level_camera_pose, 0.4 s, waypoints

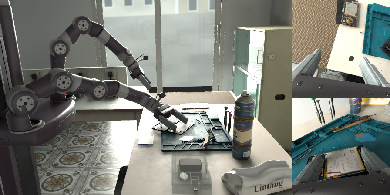R 137 470 1160, 72 41 -56, -61 0 -79, 93. L -2 358 1495, 58 81 0, 1 -1 -100, 94. Camera 496, -1 28 96, 100 4 0
R534617540572541444439500421093 L499590624558581500501499400094

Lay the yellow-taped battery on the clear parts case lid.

R534618540572541444439500421084 L500590624
